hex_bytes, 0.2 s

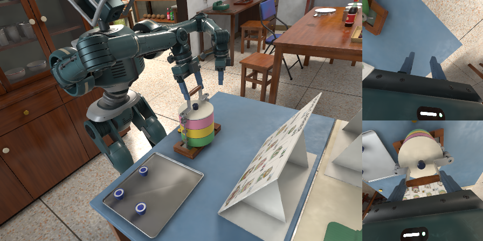R 4 419 789, 21 97 -15, 61 -1 80, 83. L 143 504 1038, 0 100 -1, 21 1 98, 41. Base. Camera 667, -6 57 82, 99 11 0

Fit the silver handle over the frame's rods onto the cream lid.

80D7FE838800800800679800800800800800800A10800800800
